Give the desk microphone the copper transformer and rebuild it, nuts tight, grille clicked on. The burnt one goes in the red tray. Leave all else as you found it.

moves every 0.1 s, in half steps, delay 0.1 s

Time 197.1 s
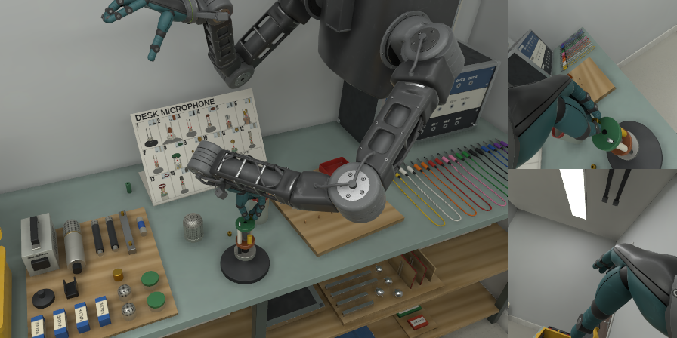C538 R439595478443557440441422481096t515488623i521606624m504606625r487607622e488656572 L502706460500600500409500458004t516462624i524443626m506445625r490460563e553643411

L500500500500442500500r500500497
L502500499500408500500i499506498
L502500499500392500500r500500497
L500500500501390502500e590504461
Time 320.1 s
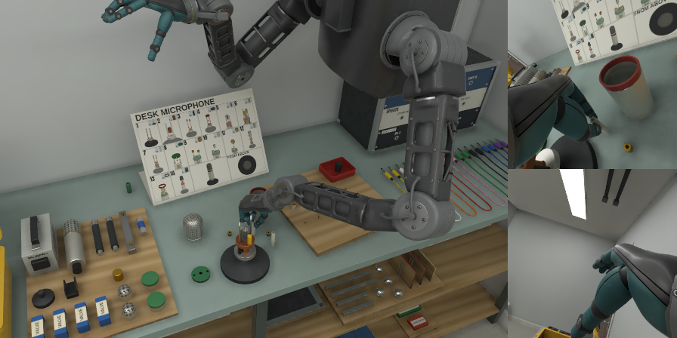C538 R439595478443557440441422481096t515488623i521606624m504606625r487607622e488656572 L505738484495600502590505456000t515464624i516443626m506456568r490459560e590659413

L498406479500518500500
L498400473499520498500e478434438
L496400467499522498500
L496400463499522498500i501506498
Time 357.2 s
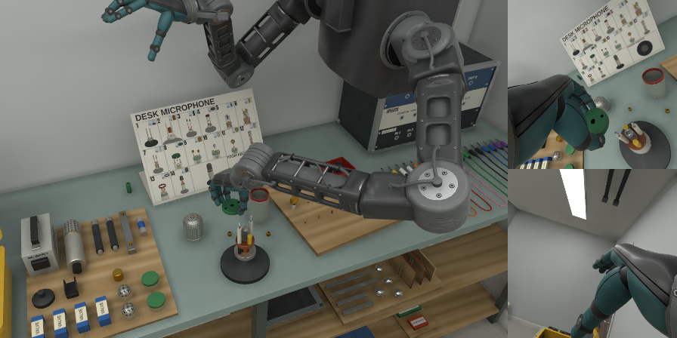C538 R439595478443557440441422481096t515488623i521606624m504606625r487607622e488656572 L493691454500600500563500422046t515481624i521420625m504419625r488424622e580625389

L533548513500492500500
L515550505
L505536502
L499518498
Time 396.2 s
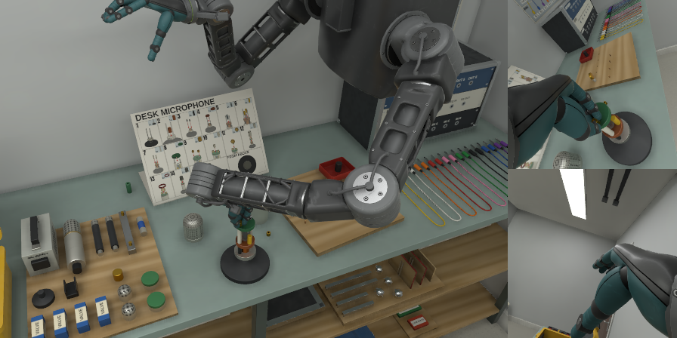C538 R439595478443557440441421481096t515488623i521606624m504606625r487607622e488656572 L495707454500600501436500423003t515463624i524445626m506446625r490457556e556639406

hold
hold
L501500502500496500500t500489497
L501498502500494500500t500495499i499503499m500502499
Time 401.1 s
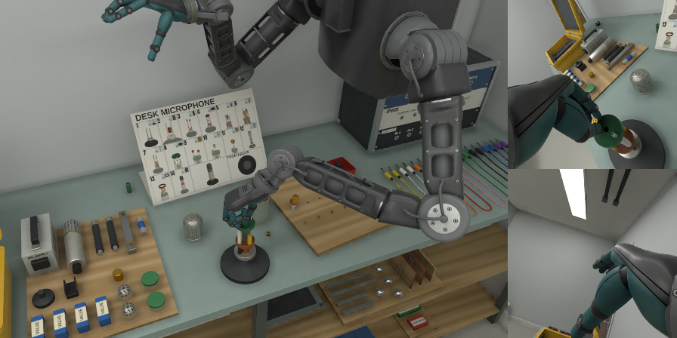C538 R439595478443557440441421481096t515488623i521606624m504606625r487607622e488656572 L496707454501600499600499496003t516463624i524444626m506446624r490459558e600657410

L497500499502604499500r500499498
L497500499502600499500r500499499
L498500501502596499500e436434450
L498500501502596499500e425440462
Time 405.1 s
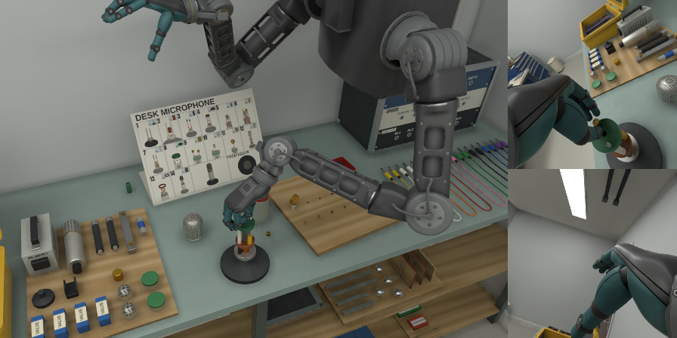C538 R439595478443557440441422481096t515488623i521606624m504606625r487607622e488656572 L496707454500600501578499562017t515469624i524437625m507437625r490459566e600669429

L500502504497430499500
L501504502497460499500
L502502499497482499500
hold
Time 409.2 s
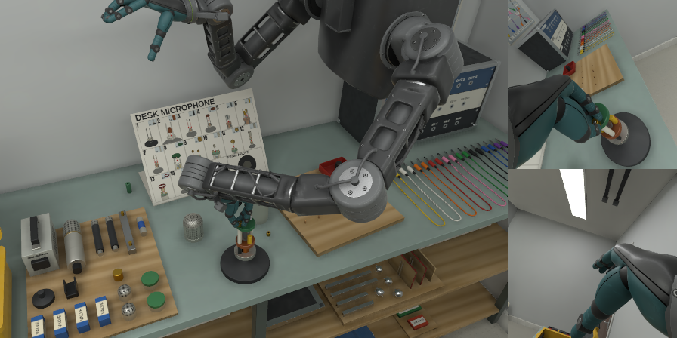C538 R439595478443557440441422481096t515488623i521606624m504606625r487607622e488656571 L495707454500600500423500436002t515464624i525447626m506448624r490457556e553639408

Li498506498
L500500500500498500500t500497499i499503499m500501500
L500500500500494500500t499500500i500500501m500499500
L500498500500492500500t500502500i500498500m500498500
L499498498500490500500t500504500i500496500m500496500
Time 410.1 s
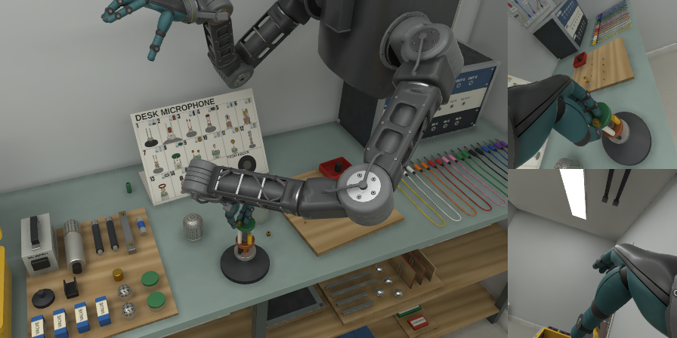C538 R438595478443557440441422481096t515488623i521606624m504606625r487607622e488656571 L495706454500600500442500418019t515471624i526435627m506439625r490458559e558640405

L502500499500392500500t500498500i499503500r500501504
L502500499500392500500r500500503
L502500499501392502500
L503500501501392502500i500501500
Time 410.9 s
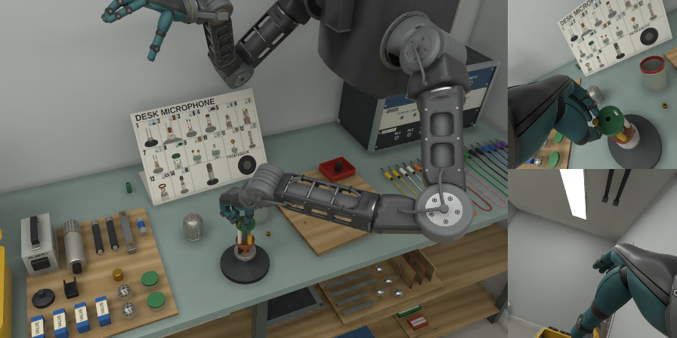C538 R438595478443557440441422481096t515488623i521606624m504606625r487607622e488656572 L495706453501600500576499435017t515469624i524437626m506437625r490460566e592645399

L499498498498396501500
L501500502498394501500
L500500500498392501500
L500500500498390501500
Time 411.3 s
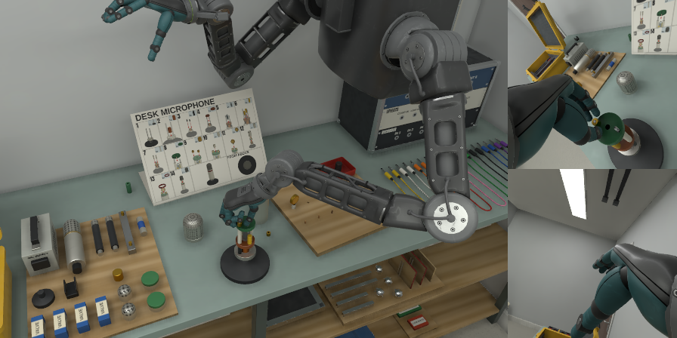C538 R439595478443557440441422481096t515488623i521606624m504606625r487607622e488656572 L496707454501600501600499500017t515469624i524437626m506437625r490460566e601658412

L501498502498390501500
L499500503498392501500
L499500503498402501500
L501502502497428499500
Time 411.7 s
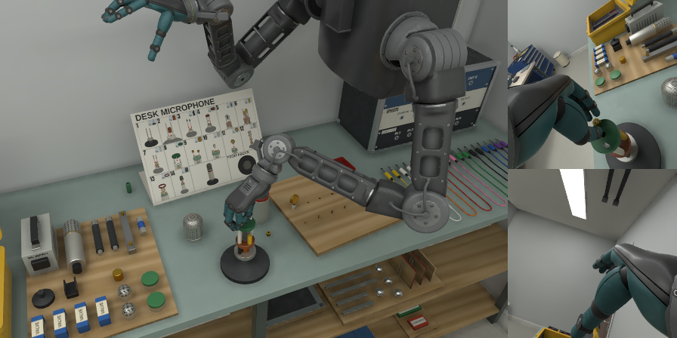C538 R439595478443557440441422481096t515488623i521606624m504606625r487607622e488656571 L496707454500600501573499568017t515469624i524437626m506437625r490460566e598672436

L501502502497456499500
L501502502497480499500
hold
hold
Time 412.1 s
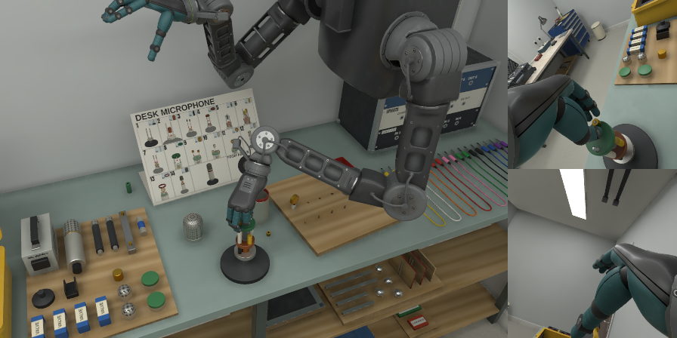C538 R439595478443557440441422481096t515488623i521606624m504606625r487607622e488656571 L496707454500600500544500590017t515469624i524437626m506437625r490460566e593676448

hold
L500500500t500496500i500506500m500505500
hold
Lt500496500i500506500m500506500
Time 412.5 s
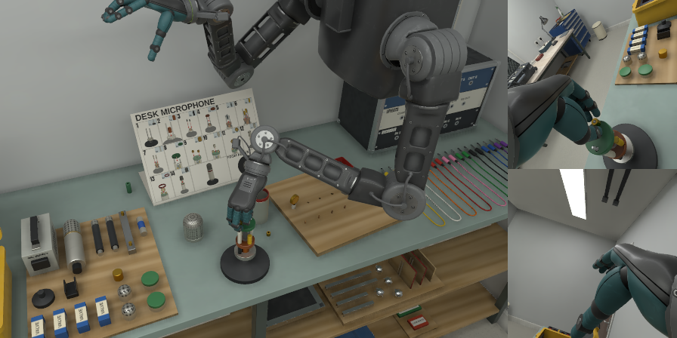C538 R439595478443557440441422481096t515488623i521606624m504606625r487607622e488656571 L496707454500600500544500590013t515467624i524440626m506439626r490460566e593676448

Lt500496500i500506500m500506500
Lt500496500i500506500m500506500
Lt500501500i500501499m500506500
Lt500496498i499504498m500501498
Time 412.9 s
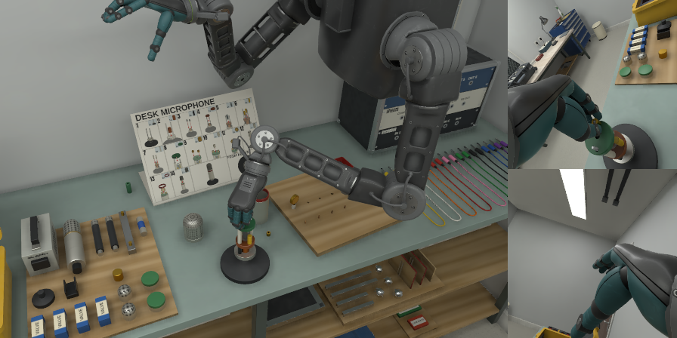C538 R439595478443557440441422481096t515488623i521606624m504606625r487607622e488656571 L496707454500600500544500590005t515465625i525445627m506446626r490460566e593676448

Lt501491497i498505498m500502498r500500498
L500500500502516499500r500500497e508494476
L499500498500556500500
L500500496500594500500i499506498m500503498r500500497
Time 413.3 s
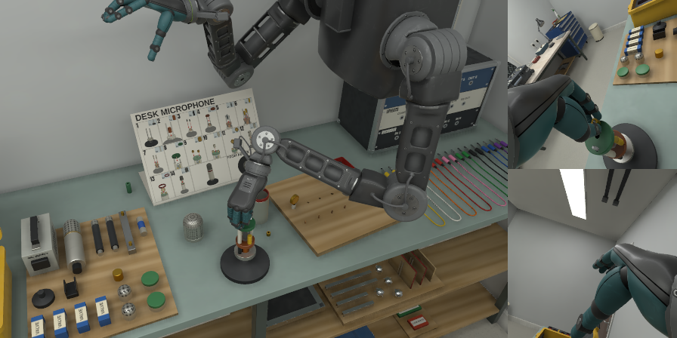C538 R438595478443557440441422481096t515488623i521606624m504606625r487607622e488656571 L496707454500600500551499586004t515464624i524445626m506446625r490460564e593675447

L501500497500612500500r500500497e548450374
L499500498500614500500t501490497
L499500498500614500500i498507497m499504498r500499497
L499500498502614499500t501489496
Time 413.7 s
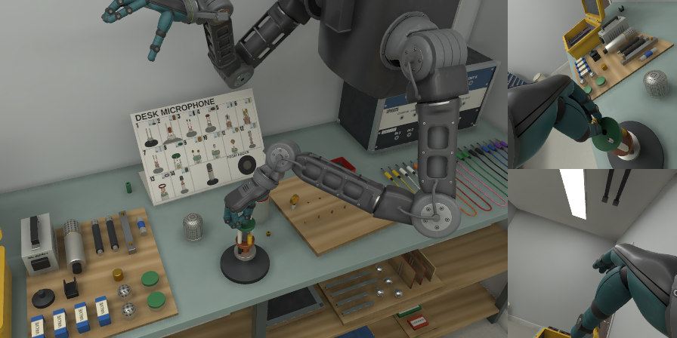C538 R439595478443557440441422481096t515488623i521606624m504606625r487607622e488656572 L496707454501600499596499528003t515464624i524445626m507446625r490460560e601666424

L499500498503610501500r500499497
L499500498503604501500
L499498498503600501500r500499498
L499498498502598499500e440440450
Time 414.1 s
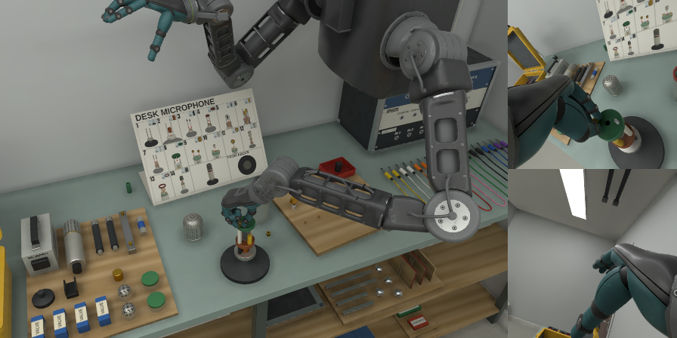C538 R439595478443557440441421481096t515488623i521606624m504606625r487607622e488656571 L496707454500600499589500455003t515463624i524445626m506446625r490458557e598651404

L500500500502600499500e424442458
L497500499502604499500
L497498499502608499500
L498498501500612500500
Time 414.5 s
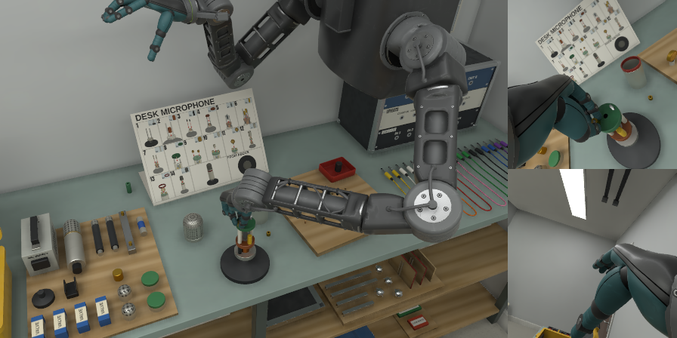C538 R439595478443557440441421481096t515488623i521606624m504606625r487607622e488656571 L495707453500600500539500408003t515463623i524445626m506446625r490458556e584641397

L498498501500614500500
L498498501500614500500e398494535
L499500503500614500500
L499500503500614500500
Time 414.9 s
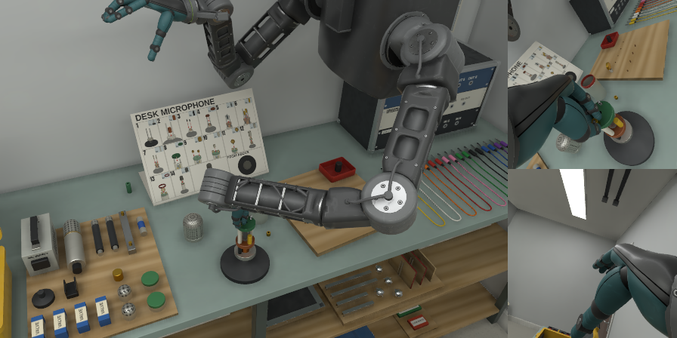C538 R439595478443557440441421481096t515488623i521606624m504606625r487607622e488656571 L495707454500600500462500407003t515463623i524445626m506446625r490458556e566642402

L501498502499586498500
L500498500497544499500
hold
Lt500494499i499506498m500501500r500499499
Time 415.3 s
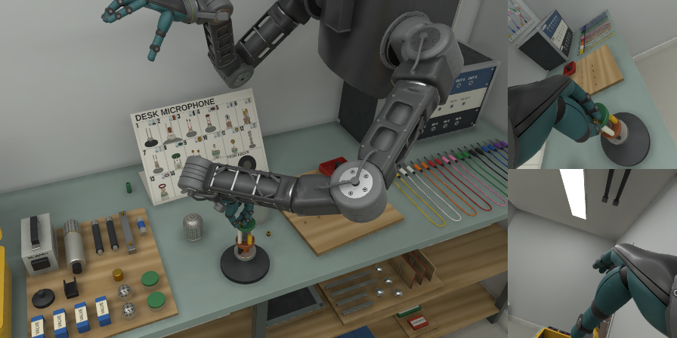C538 R439595478443557440441422481096t515488623i521606624m504606625r487607622e488656571 L495707454500600501423500436003t515463624i524445626m506446625r490458556e553640409

hold
Lt500493498
hold
hold
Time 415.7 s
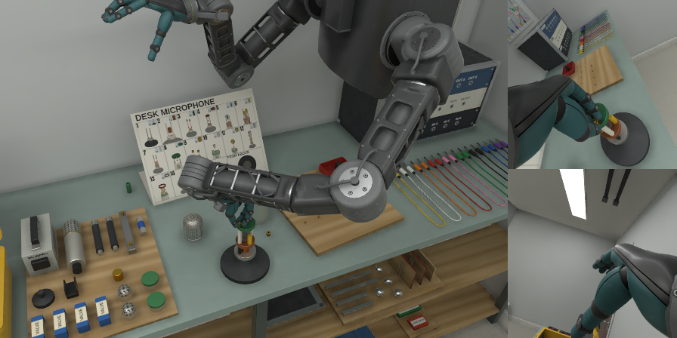C538 R439595478443557440441422481096t515488623i521606624m504606625r487607622e488656572 L495707454500600500423500436003t515464624i525445626m506446625r490457555e553640409

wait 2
L500500500500496500500t501494498i498504498r500500501
L500498500500494500500t500498500i499502500m500501500r500500501
L500498500500492500500t500501500i500499500m500499500r500500499
L500498500500484500500t500503500i501497500m500497500r500500499
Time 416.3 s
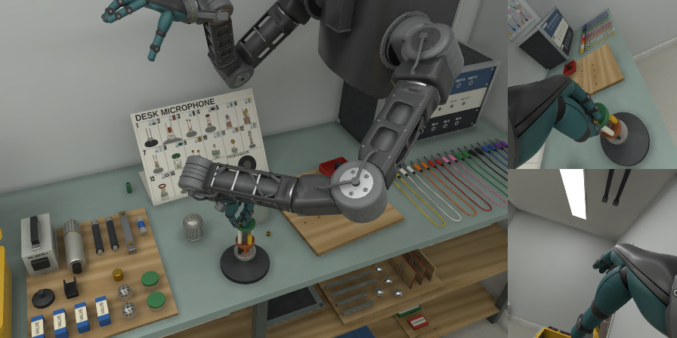C538 R439595478443557440441422481096t515488623i521606624m504606625r487607622e488656572 L495707454500600500425500434004t514464624i524444626m506445626r490457556e553640408

L500498500500452500500t500505500i500495500m500495500
L500498500500418500500t500506500i500492499m500492500r500502504e562504466
L501500497502398499500t501502500i499494499r500501505
L501500497502394499500i499497500m500497500r500501505
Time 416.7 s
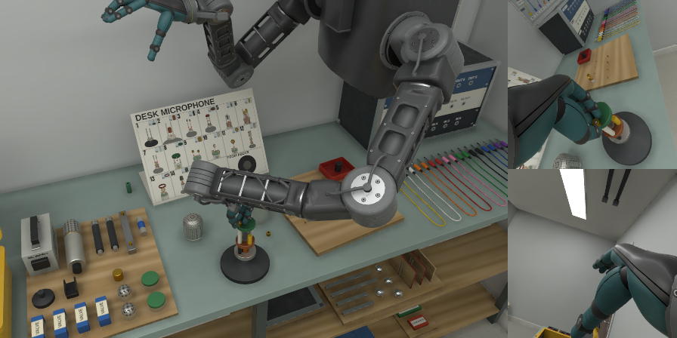C538 R438595478443557440441422481096t515488623i521606624m504606625r487607622e488656572 L495706454500600500448500414014t514469624i524440626m506440626r490457556e560641405

L502500499500392500500r500501506
L502500499500392500500i500501500r500501505
L502500499501392502500r500501504
L503500501501392502500r500501502e587508492
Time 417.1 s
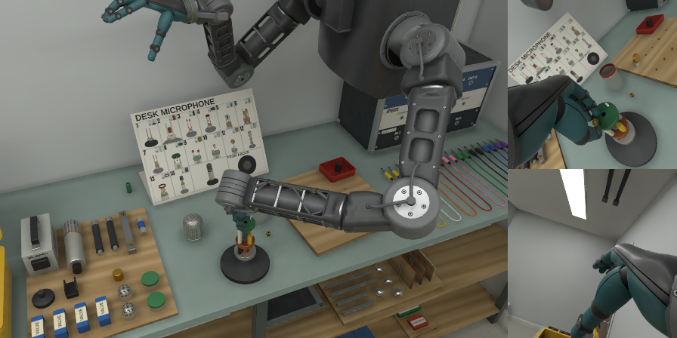C538 R439595478443557440441422481096t515488623i521606624m504606625r487607622e488656572 L495706453501600499520499402017t515469624i524437626m506437626r490459564e578641398

L501498504501396502500e588540522
L501500502501400502500m501500500r500500501e581560544
L500502500501400502500
L501500497498398501500
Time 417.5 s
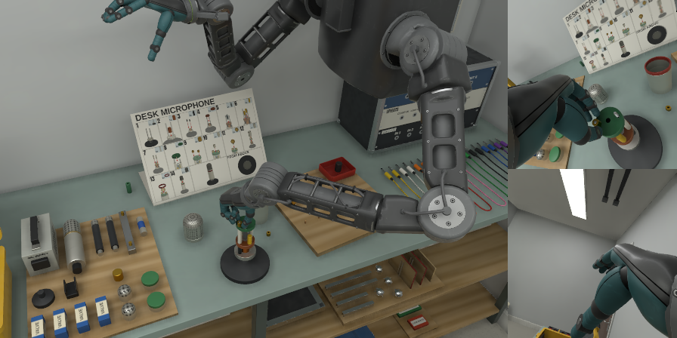C538 R439595478444557440441422481096t515488623i521606624m504606625r487607622e488656572 L495706454501600500580499440016t515469624i524437625m506437626r490460566e594647401

L500498500498394501500e537572580
L499500503499392503500
L501500502499390503500
L500500500498390501500
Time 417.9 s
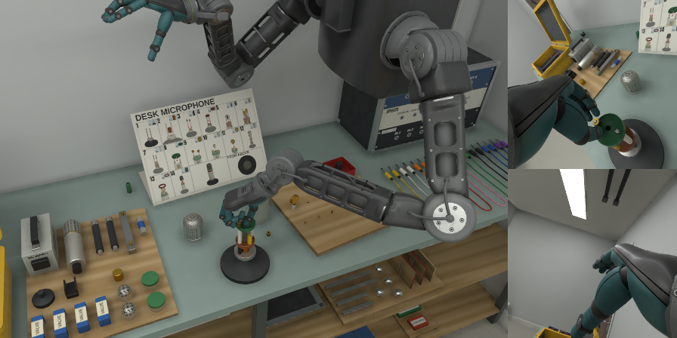C538 R439595478443557440441422481096t515488623i521606624m504606625r487607622e488656572 L496707454501600501600499507016t515469624i524437625m507437625r490460566e602661416

L500500500497390499500
L501500502497392499500e452550619
L501500504497412499500
L499502503497440499500
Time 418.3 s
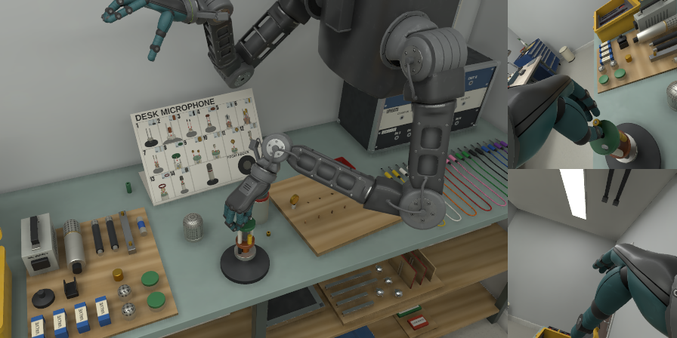C538 R439595478443557440441422481096t515488623i521606624m504606625r487607622e488656572 L496707454500600501568499574016t515469624i524437625m507437625r490460566e598673440

L501504502499468498500
hold
hold
hold
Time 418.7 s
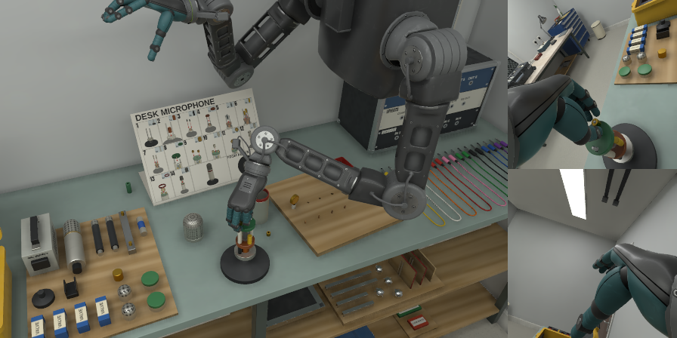C538 R439595478443557440441422481096t515488623i521606624m504606625r487607622e488656571 L496707454500600501544499590016t515469624i524437625m507437625r490460566e593676449

Lt500499500i500502500m500503500
Lt500496500i500504500m500506500
Li500504500
Lt500496500i500504500m500506499
Lt500496500i500504500m500506500
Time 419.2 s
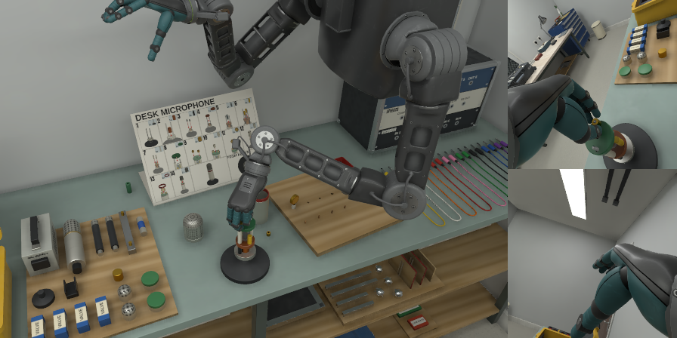C538 R439595478443557440441422481096t515488623i521606624m504606625r487607622e488656572 L496707454500600500545499590009t515466624i524441625m507443626r490460566e593676449

Lt500501500i500505500m500505500
Lt500499500i500502500m499501500
Lt500494498i499501499m499501498r500500499
Lt501489497i499502499m499503498r500500497
L500500500i499503498m500503498
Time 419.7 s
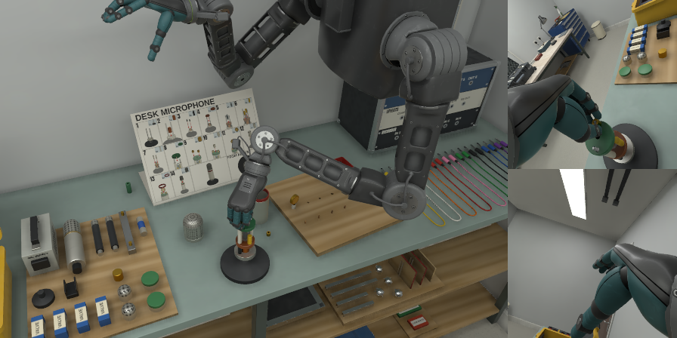C538 R439595478443557440441422481096t515488623i521606624m504606625r487607622e488656571 L496707454500600500545499590006t515466625i524443626m506446625r490460566e593676449

Lt501492498i499504499r500500497
L499500498500530500500i499505498r500500497
L497500497498574501500
L499500496498604501500r500500497e549460383
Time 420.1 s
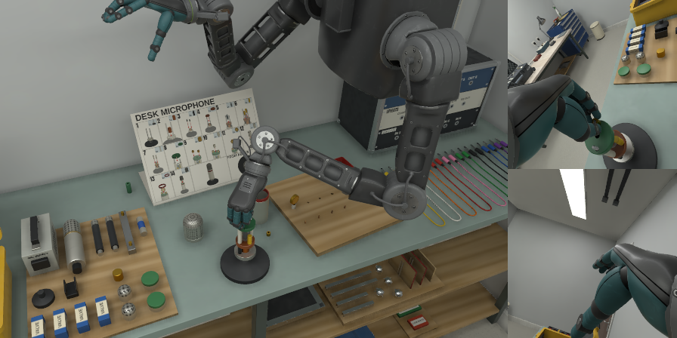C538 R438595478443557440441422481096t515488623i521606624m504606625r487607622e488656571 L496707454501600501550499587003t515464624i524443625m506447624r490460562e594675447

L499498498500614500500t501490497m500501500r500499497
L497498499500614500500t501489497i499505499
L498498501500614500500t501489496i499506498r500499497
L498500501502614499500m500502499r500499498
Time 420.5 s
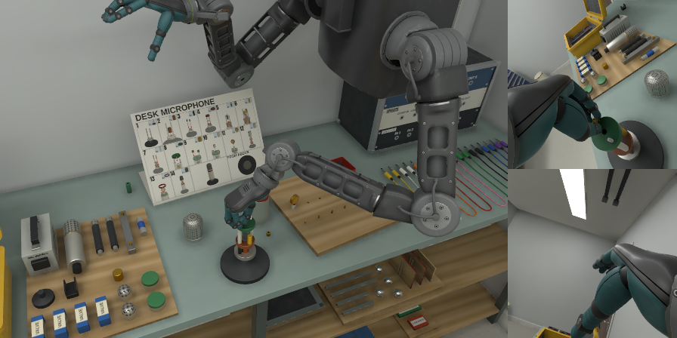C538 R439595478443557440441422481096t515488623i521606624m504606625r487607622e488656572 L496707454501600499596499529003t515463624i524443625m506448624r490459558e602666423

L498500501502612499500r500499498
L498498501503606501500
L498498501503602501500
L497498503504602499500e429446454
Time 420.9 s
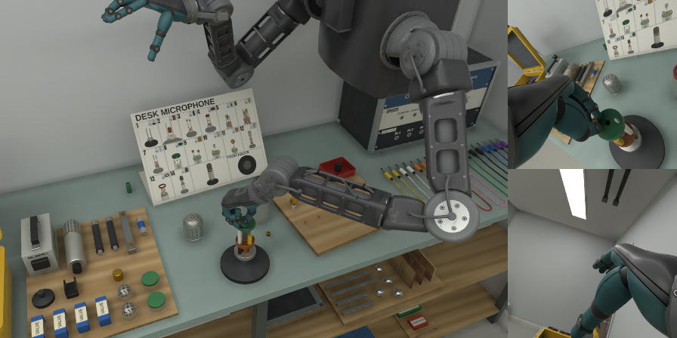C538 R439595478443557440441421481096t515488623i521606624m504606625r487607622e488656572 L496707453500600498585499447001t516462624i524443625m506449624r490458556e595648401

L497498503501606497500e412450467
L499498503502612499500
L500498504502614499500t498491497i498507497m500500501r500499500
L500498504502614499500
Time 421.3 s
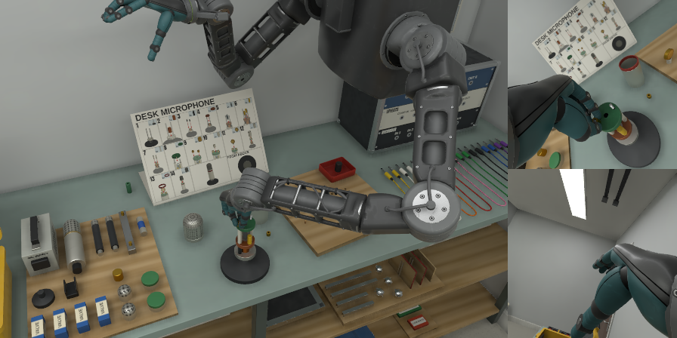C538 R438595478443557440441421481096t515488623i521606624m504606625r487607622e488656572 L495707453499600499526499403001t517462624i524443625m506449624r490458556e577642399

L500498504499614498500
L501498504499614498500e398490537
L501498504499614498500
L501498502499598498500t496490497m500499500
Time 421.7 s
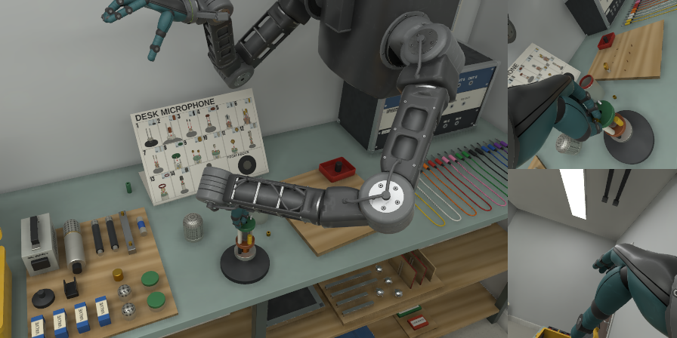C538 R438595478443557440441421481096t515488623i521606624m504606625r487607622e488656571 L495707454499600500450499413002t517463624i524443625m506450624r490457556e558641406

L501498502499558498500
hold
L503500501
Li498509498
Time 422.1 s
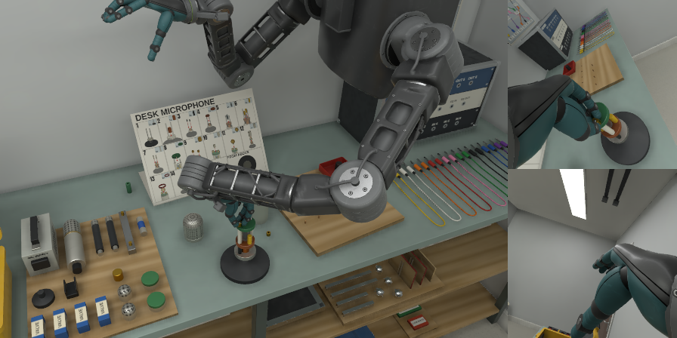C538 R439595478443557440441421481096t515488623i521606624m504606625r487607622e488656572 L495707454500600500423500436001t515462624i524443625m506450624r490457556e553640409

Lt499492497i498507498
Lt499496499i499503499
L503500501500496500500t500501500i500499499
L503498501500492500500t500502500i500497499m500497500
L502498499500486500500t500504500i500495500m500494501
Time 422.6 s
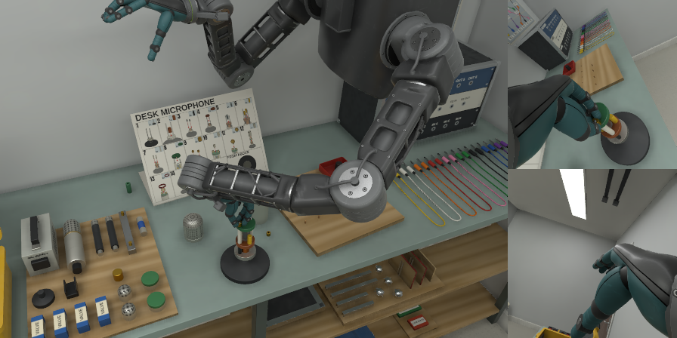C538 R438595478443557440441421481096t515488623i521606624m504606625r487607622e488656572 L495707454500600500424500435002t515463624i524442625m506450624r490457556e553640409

L502498499500456500500t500505500i500493500m500487501r500502504
L501500497500418500500t500505500i500497501m500487501r500501505
L503500497500392500500t500502500m501492500r500501505e587508458
L501500497500384500500m501498500r500501505
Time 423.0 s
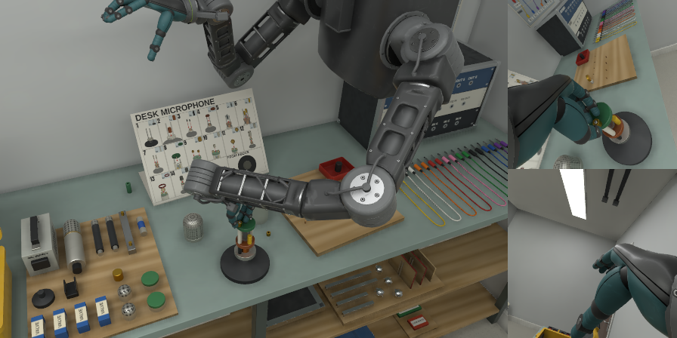C538 R438595478443557440441422481096t515488623i521606624m504606625r487607622e488656572 L495706454500600500446500416016t515469624i524436625m506439625r490458559e560641406

L499500498500382500500r500501505
L502500499501384502500r500501504
L502500499501386502500e596502482
L501498502501388504500e598530509
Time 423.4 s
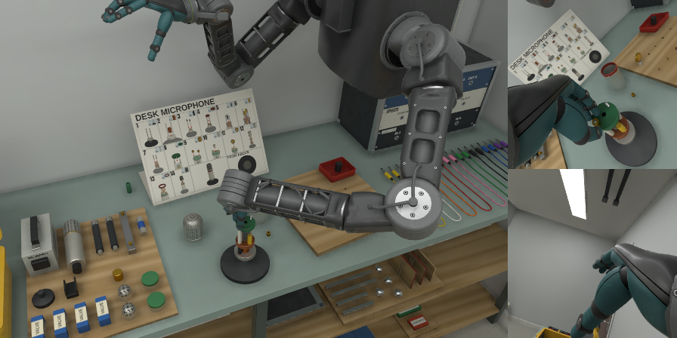C538 R439595478443557440441422481096t515488623i521606624m504606625r487607622e488656572 L495707453501600499524498403017t515469624i524437626m507436625r490459565e579642398

L501500502501392504500e588546528
L503500501501396502500
L499498498501398502500e557550547
L497498499499394503500
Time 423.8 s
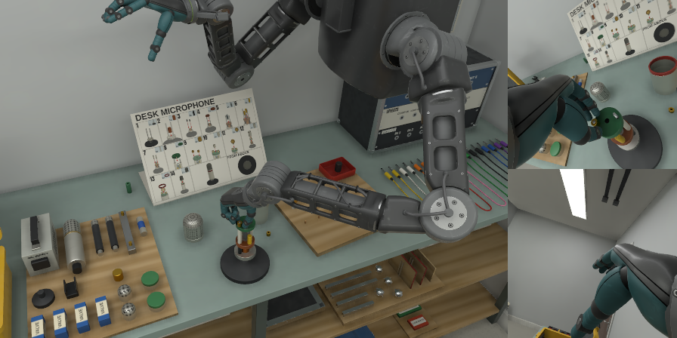C538 R439595478443557440441422481096t515488623i521606624m504606625r487607622e488656572 L496706453501600500588499453017t515469624i524437626m507437625r490459566e598651404

L499500503499390503500
L500500500499386503500
L499498498499382503500
L500498500498382501500
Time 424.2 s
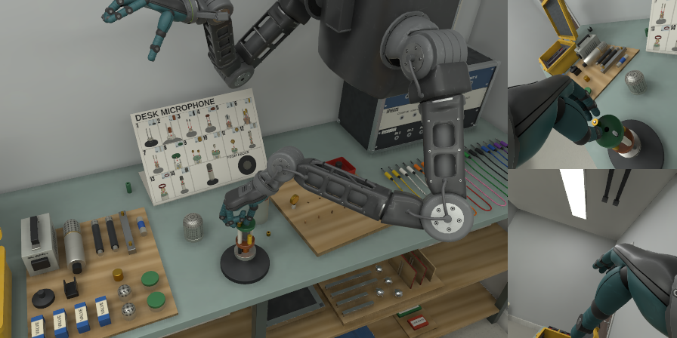C538 R439595478443557440441422481096t515488623i521606624m504606625r487607622e488656572 L496707454501600500599499516017t515469624i524437626m507437625r490459566e602662418

L499498503498382501500e455558635
L500500500498382501500
L501500502498390501500
L501502504499420498500e446514583
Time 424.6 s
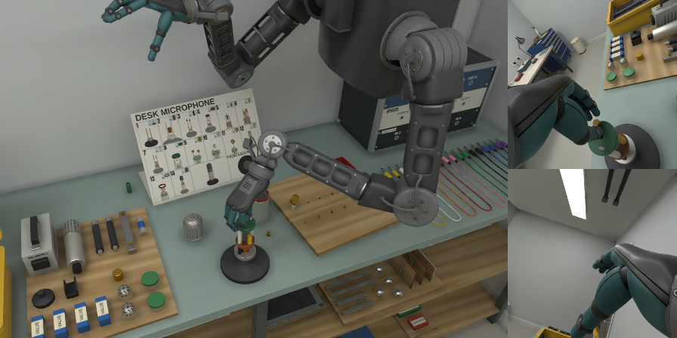C538 R439595478443557440441422481096t515488623i521606624m504606625r487607622e488656572 L496707454499600501556500583017t515469624i524437626m507437625r490459566e595674444

L499502503499452498500
L499502498497478499500
hold
L501500502
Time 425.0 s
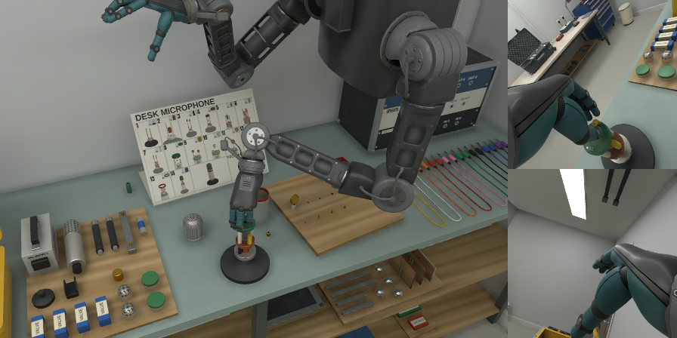C538 R439595478443557440441422481096t515488623i521606624m504606625r487607622e488656572 L496707454500600500519500598017t515469624i524437626m507437625r490459566e588676456

hold
Lt500498500i500503500m500501501
Lt500496500i500506500m500504501
Lt500496500
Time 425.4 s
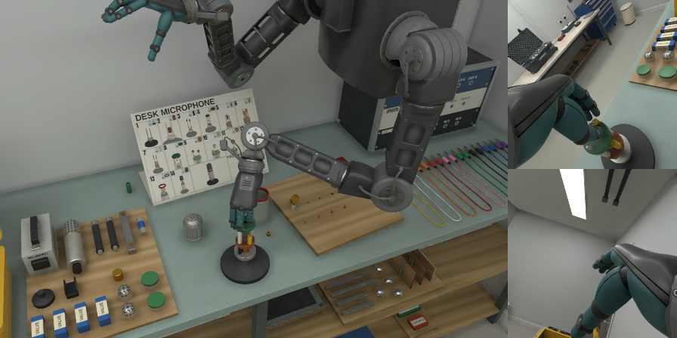C538 R439595478443557440441422481096t515488623i521606624m504606625r487607622e488656572 L496707454500600500519501598017t515469624i524437626m507437625r490459566e588676456

Lt500496500i500507500m500506500
Lt500496500i500506499m500506499
Lt500501500i500507499m500506499
Li499502499m500506500
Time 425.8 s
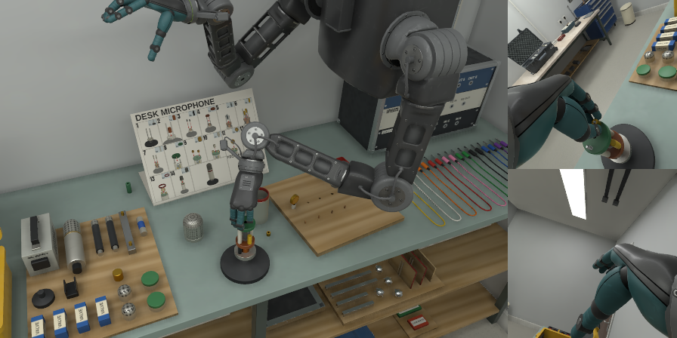C538 R439595478443557440441422481096t515488623i521606624m504606625r487607622e488656572 L496707454500600499519501598006t515465625i524444626m507443626r490459566e588676456

Lt500497499i499502499m499500500
Lt501491498i499503499m499501499r500500499
Lt501488497i499505498m499502498r500500497
Lt501490497m500503498
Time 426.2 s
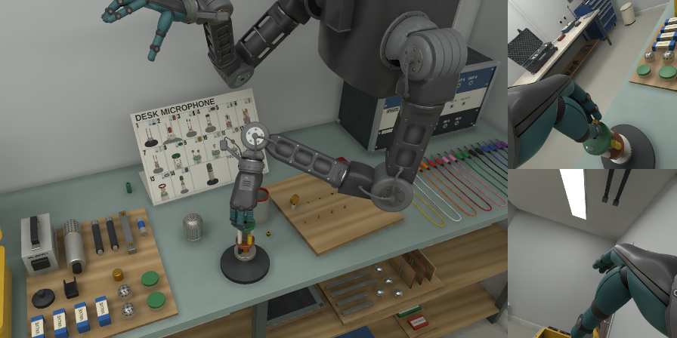C538 R439595478443557440441422481096t515488623i521606624m504606625r487607622e488656572 L496707454500600500519501598004t515464624i524445626m506445625r490459565e588676456

L501500497500530500500i498506498r500500497
L500500496500574500500m500503498r500500497
L502500495500604500500e565478389
L500500496500612500500t500490497i499507498r500500497
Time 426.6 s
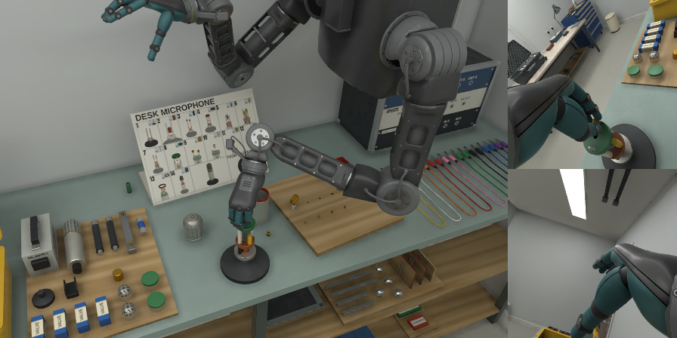C538 R439595478443557440441422481096t515488623i521606624m504606625r487607622e488656572 L496707454500600500540500591003t516464624i524445626m506446624r490459562e592676450

L500500496500614500500t498488497i498508497r500499497
L500500496500614500500t497488496m500501500e535436369
L499500496500614500500r500499498
L499500496500612500500t496489496i498510496r500499498
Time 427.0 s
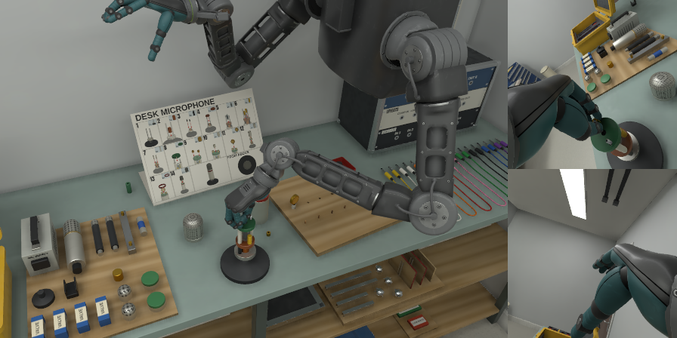C538 R439595478443557440441422481096t515488623i521606624m504606625r487607622e488656572 L496707454500600500593500536002t518463624i524444626m506448623r490458558e602667426

L499500498502608499500t494490496m500499501
L499500496502604499500t497489496i498508497m500501499r500499499
L497500497503600501500
L497500499503600501500e441446452
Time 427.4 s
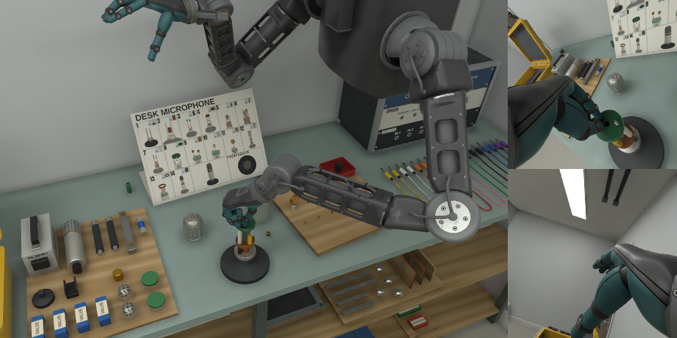C538 R439595478443557440441421481096t515488623i521606624m504606625r487607622e488656572 L496707453501600499593499463000t518462624i525444626m505450623r490457556e599651405

L498500501502600499500t498490497m501497502e425446460
L498500501500604500500e412460478
L499500503500610500500t495492497i498510497m501495503
L498500505500614500500
